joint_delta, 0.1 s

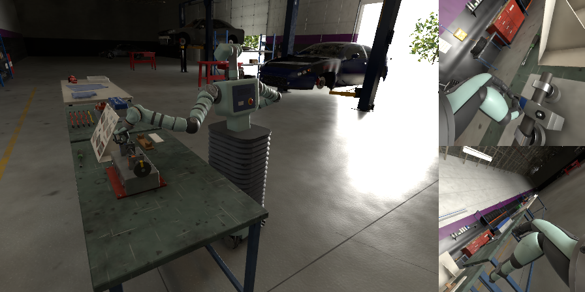R joints -6 73 -23 111 23 35 97, 401 -275 150, 21 98 -5, 98 -20 9, 81, tips 13 -10 103, 18 89 104, 3 90 105. L joints -35 50 69 85 85 -84 26, 117 780 166, 1 0 -100, -60 -80 0, 0, tips 17 -30 90, 15 -48 92, 5 -37 54. Torso joints 228. Base. Camera -1099 1230 666, 66 -64 -38, -69 -72 2

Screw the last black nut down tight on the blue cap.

R502499498498499501501500 L522510520441592474314500t500481487i505519485m500499498 T501 B500500500
